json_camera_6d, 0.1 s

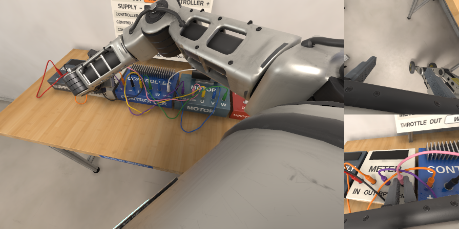R -271 -152 598, -5 -31 95, 100 -5 3, 11. L -494 266 141, -9 43 90, 87 -40 28, 110. Base. Head -38 54. Camera 485, 0 -58 -81
{"right": {"position": [-0.271, -0.152, 0.598], "rotation": [-0.040, -0.950, -0.308, 0.998, -0.053, 0.031], "gripper": 0.011}, "left": {"position": [-0.494, 0.266, 0.141], "rotation": [-0.480, -0.810, 0.336, 0.872, -0.399, 0.282], "gripper": 0.110}, "base": [0.000, 0.000, 0.000], "head": [-0.658, 0.950]}

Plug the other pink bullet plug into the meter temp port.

{"right": {"position": [-0.271, -0.148, 0.604], "rotation": [-0.042, -0.952, -0.303, 0.998, -0.054, 0.030], "gripper": 0.000}, "left": {"position": [-0.494, 0.266, 0.141], "rotation": [-0.480, -0.810, 0.336, 0.872, -0.399, 0.282], "gripper": 0.110}, "base": [0.000, 0.000, -0.001], "head": [-0.658, 0.950]}
